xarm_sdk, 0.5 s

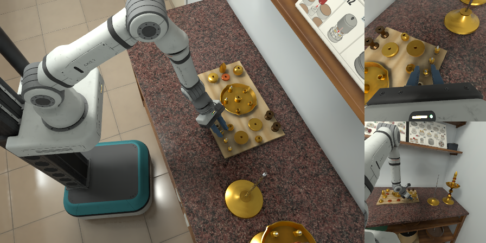R 632 -60 45, 49 -44 -75, -66 -75 0, 30. Base. Camera 456 -515 1060, 2 45 -89, 100 -8 -2
arm.set_servo_cartesian([631.9, -59.9, 44.6, 179.9, -41.5, -41.6])
arm.set_gripper_position(228)
base.move(0.0, 0.0, 0.0)

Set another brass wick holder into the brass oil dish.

arm.set_servo_cartesian([631.4, -60.6, 44.4, 179.9, -41.4, -41.6])
arm.set_gripper_position(50)
base.move(-0.2, 0.0, 0.0)
